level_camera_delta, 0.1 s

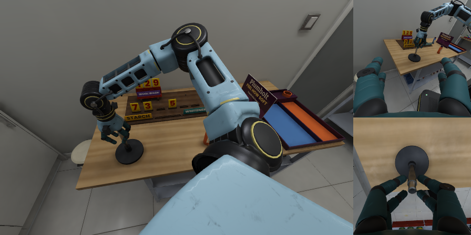R -239 453 303, 0 100 0, 100 0 10, 20, tips 18 -18 131, 19 18 131, -19 18 131, -19 -18 131. L -478 313 -55, 40 26 88, 91 -18 -36, 112, tips 19 66 131, 19 -66 131, -19 -66 131, -19 66 131. Base. Head -54 47. Camera 1427, 0 73 68, 100 0 0

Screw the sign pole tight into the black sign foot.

R512500505499421500499t500500500i500500500m500500500r500501500 L500500500500500500500 B500500500 E500500
